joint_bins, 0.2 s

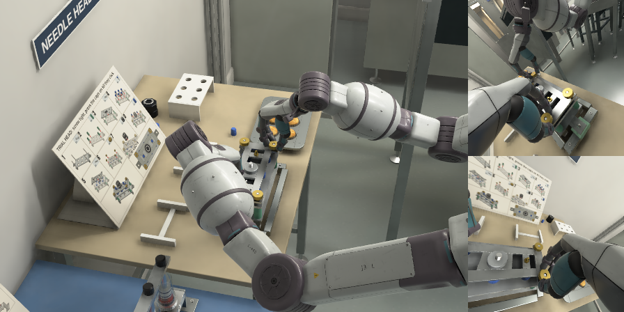R joints 38 32 -23 109 16 -94 45, 705 -273 138, 1 1 -100, 94 -34 0, 19, tips 22 38 153, 34 78 155, 9 77 154. L joints 68 16 -51 69 82 -84 -61, 749 -41 135, 1 0 -100, 18 98 0, 19, tips 22 -38 153, 34 -78 154, 9 -78 155. Torso joints 554. Base. Camera 118 1130 1349, 35 -68 -64, -90 -44 -3

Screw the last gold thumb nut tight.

129 123 127 127 117 119 141 9 127 125 128 128 130 128 128 129 129 131 125 127 120 133 119 109 9 127 131 129 128 126 128 128 127 129 128 128 128 128
